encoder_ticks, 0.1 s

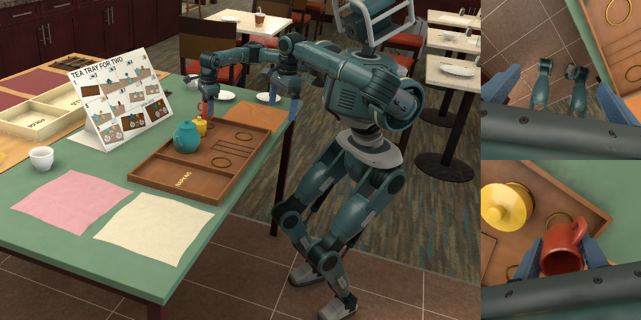R joints 76 62 -72 95 -96 96 -146, 472 -353 76, -1 0 -100, -3 -100 0, 50. L joints 120 29 -94 99 -63 96 -109, 408 84 259, 0 0 -100, 0 -100 0, 110. Torso joints 333. Base. Camera 1147 1188 810, -42 -76 -49, -89 44 8
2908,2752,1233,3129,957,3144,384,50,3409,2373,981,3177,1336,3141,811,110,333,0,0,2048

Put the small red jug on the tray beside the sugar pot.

2890,2752,1227,3129,947,3123,376,45,3409,2373,981,3178,1336,3140,811,110,333,0,0,2048
